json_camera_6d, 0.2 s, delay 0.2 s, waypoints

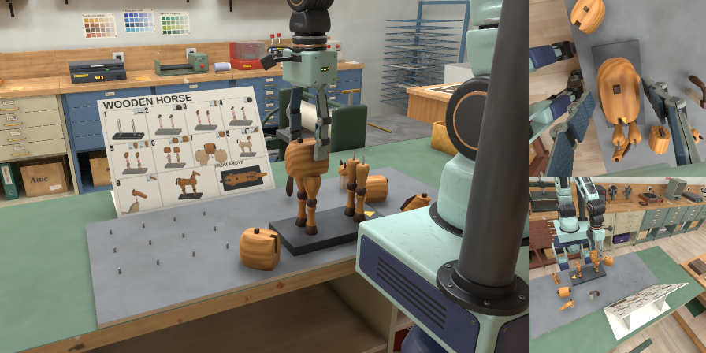R 85 -64 867, 2 93 37, -51 -31 80, 73. Base. Camera 479, -2 -93 -37
{"arm": {"position": [0.085, -0.064, 0.867], "rotation": [-0.858, 0.201, -0.473, -0.513, -0.307, 0.802], "gripper": 0.073}, "base": [0.000, 0.000, 0.000]}

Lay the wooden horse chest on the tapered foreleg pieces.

{"arm": {"position": [0.080, -0.090, 0.852], "rotation": [-0.666, 0.283, -0.690, -0.746, -0.235, 0.624], "gripper": 0.073}, "base": [-0.001, 0.000, 0.000]}
